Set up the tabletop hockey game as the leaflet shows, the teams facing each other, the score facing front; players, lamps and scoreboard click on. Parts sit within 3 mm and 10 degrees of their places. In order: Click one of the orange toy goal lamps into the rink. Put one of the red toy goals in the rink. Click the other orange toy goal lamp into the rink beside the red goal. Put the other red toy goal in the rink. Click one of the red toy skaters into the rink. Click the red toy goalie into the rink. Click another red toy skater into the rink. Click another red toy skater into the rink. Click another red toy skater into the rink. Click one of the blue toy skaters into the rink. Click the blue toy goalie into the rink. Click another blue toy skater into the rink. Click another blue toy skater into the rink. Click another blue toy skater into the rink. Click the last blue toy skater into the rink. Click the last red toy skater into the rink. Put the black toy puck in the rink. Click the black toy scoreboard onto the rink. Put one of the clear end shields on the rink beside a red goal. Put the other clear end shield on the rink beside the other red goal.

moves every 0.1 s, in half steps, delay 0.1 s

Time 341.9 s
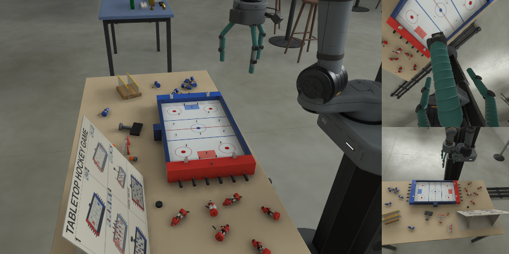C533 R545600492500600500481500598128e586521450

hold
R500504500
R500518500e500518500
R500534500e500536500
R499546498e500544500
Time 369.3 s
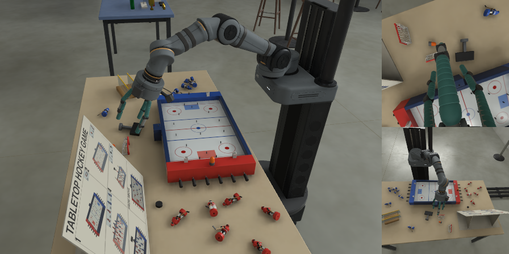C533 R446661496459591504448473581087e528581520

R477526467490488500500
R490514483
hold
R499500498497500500500
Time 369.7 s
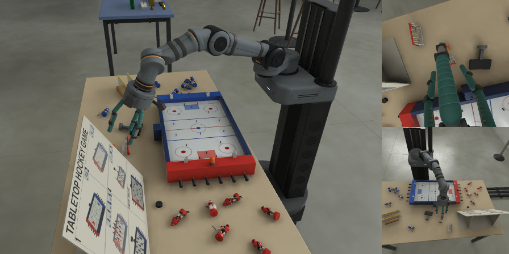C533 R440667488460591495442479579087e521589520

hold
hold
R496512501
R492524503
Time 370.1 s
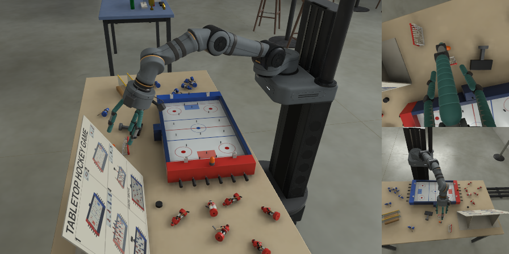C533 R440667488460591494442480579087e521589520

R490532503
R493534500
R496530498
R494522499
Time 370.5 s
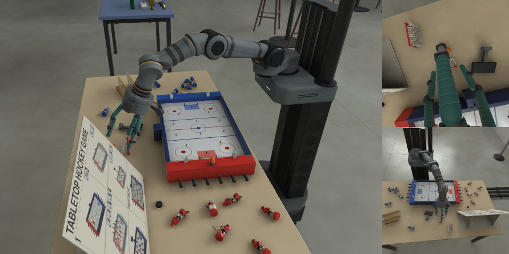C533 R439673488460591494442480579087e519593520

R494514499
R496510501500502500485
R497506500
hold
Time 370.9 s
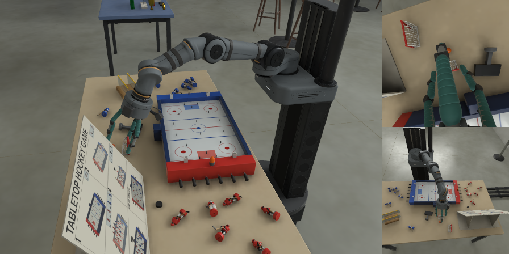C533 R438677488460591494442480579087e518597520

hold
hold
hold
R500500500500498500493
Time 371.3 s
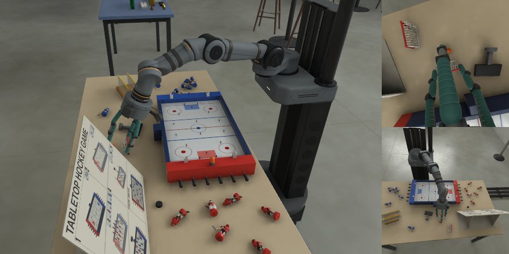C533 R437677488460591494443480579077e518597520

R500500500500498500504
R500498500
R500484500
R500470500
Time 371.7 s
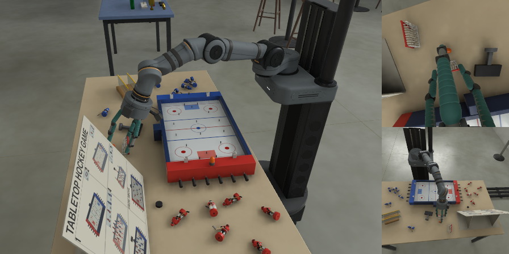C533 R437676488460591494442480579077e518597520

R500466500
R500474500
R500486500
hold
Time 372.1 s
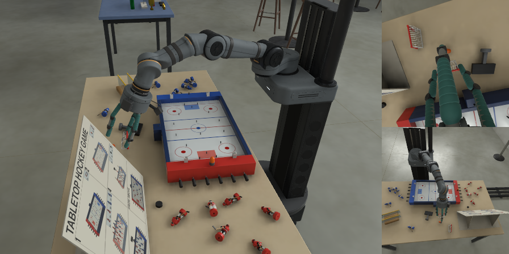C533 R437670488460591494442480579076e518594521

hold
hold
R512478516500514500500e519482496
R527458535500526500500
R540450550500532500500
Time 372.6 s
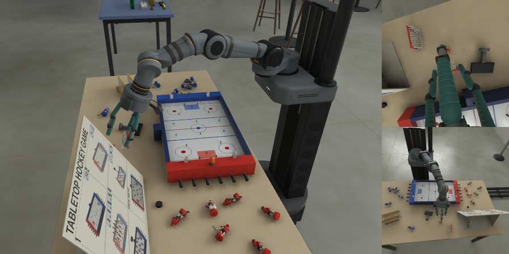C533 R438669489460591495445480581077e520592520

R545458559502536499500
R547470565503538498500
R551476567503538498500
R553480570502538499500
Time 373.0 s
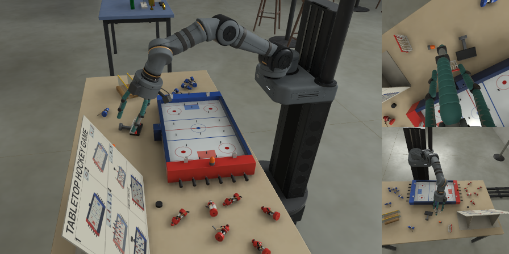C533 R447659501459591505467481592076e530579521

R554482572502540499500
R554486572502540499500
R553490570503538498500
R556492571503538498500
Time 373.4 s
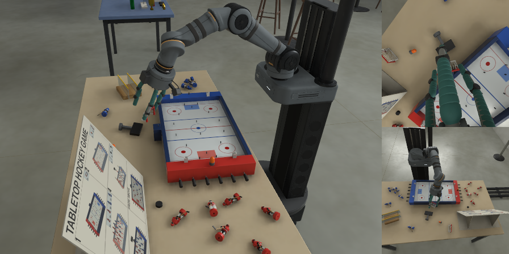C533 R459655516462591515495481598076e540571524

R556494571502540499500
R554494572502540499500
R554496572500538497500
R556500571500538497500
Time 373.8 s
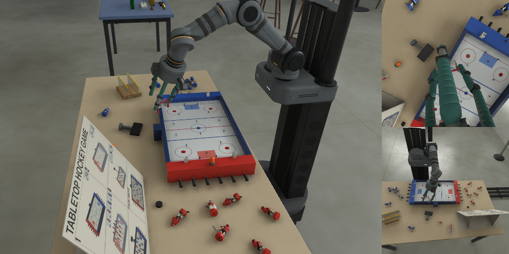C533 R472654530468591526522481596077e548565528

R554500572502538499500e524492519
R556502571502538499500
R555506569502538499500
R555510569502538499500
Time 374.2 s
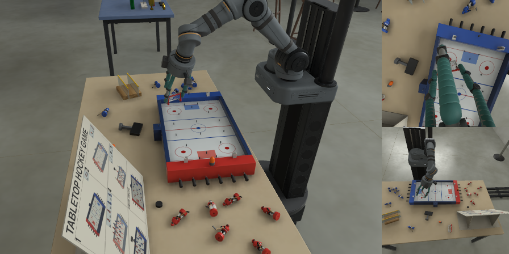C533 R484654545477592533548481586076e554562533

R553514567500538497500
R551522564500538497500
R545530556502534499500
R534534542502526499500
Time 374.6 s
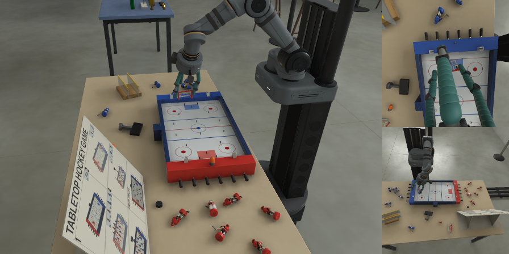C533 R496657559488592538570481569076e557561538

R523532528500518500500
R510526513500508500500
R502516503
R500506500
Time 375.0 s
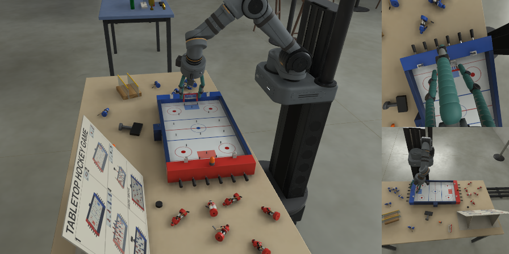C533 R502664566493592539579481558076e555563540

hold
hold
R503502500
R504502499
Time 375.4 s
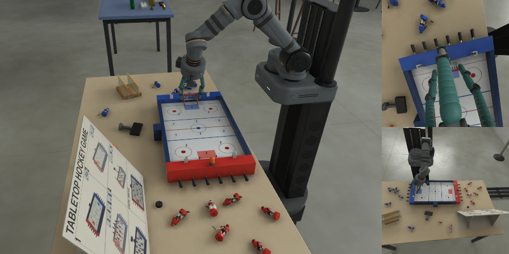C533 R502665566493592539579481558076e555563540

R504502499
R502502499
R500506500
R500510500
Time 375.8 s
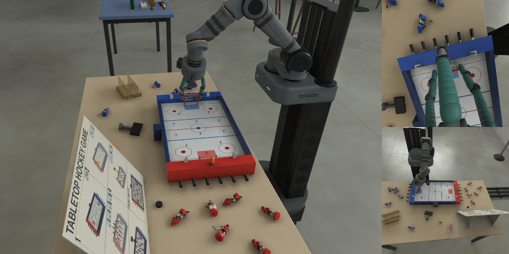C533 R502665566493592539579481558076e556563540

R500510500
R500508500
R500508500
R500508500
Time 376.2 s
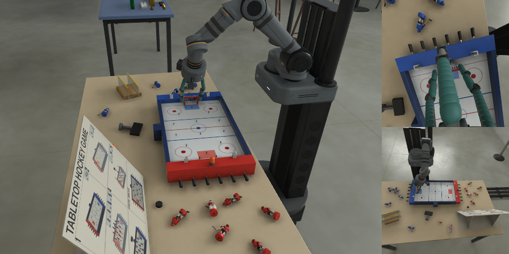C533 R502667566493592539579481558076e555564540

R500506500
R500506500
hold
R500500500
hold
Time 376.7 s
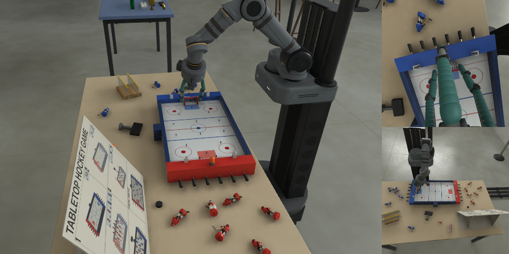C533 R502668566494592539579481558076e554564540

hold
hold
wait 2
R500500500500500500511
hold
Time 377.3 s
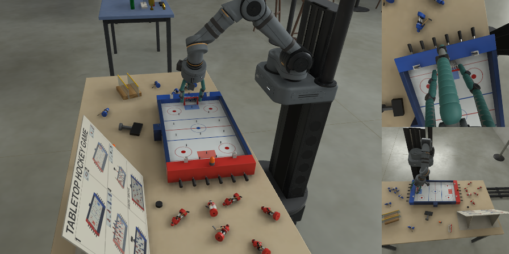C533 R502668566493592539579481558076e554564540

hold
hold
R500498497
R501482492
